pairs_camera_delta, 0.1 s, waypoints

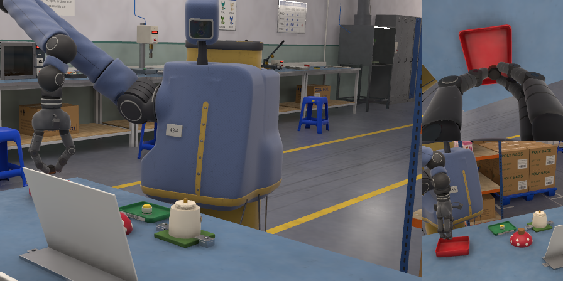R -479 77 1842, -3 99 17, -93 3 -36, 15, tips 0 -19 175, 15 18 178, -15 18 177. Camera 1309, 3 -98 -17

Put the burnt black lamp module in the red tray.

position x=+5 y=+7 z=+0 rotation rx=+0.0 ry=+0.0 rz=-0.1 grip=-14 thumb thumb_x=+0 thumb_y=+27 thumb_z=-13 index index_x=+0 index_y=-24 index_z=-11 middle middle_x=+0 middle_y=-24 middle_z=-10
